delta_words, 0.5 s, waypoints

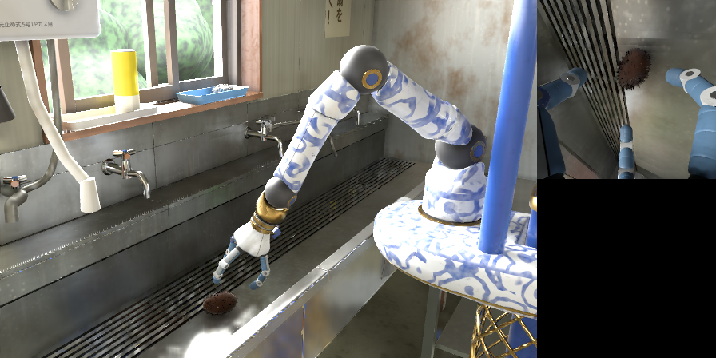R -84 602 1085, -46 88 10, 31 26 -91, 100, tips 0 -58 146, 50 29 146, -50 29 146. Camera 716, 0 31 95, 100 0 0

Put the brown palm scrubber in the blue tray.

R left 20 down 40 away 1 ccw 1 open 1t500500500i500500500m500500500
